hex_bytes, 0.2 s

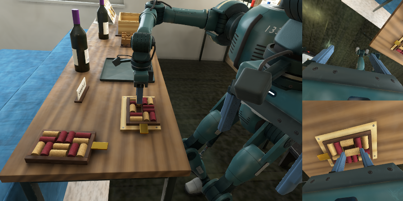R -13 415 636, 0 100 0, -10 0 100, 44. L 167 215 205, 0 100 0, -37 0 93, 110. Base. Camera 1302, 4 56 83, 100 -8 0

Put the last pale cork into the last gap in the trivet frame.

7EE77F827800800800A25800800800800800800000800800800
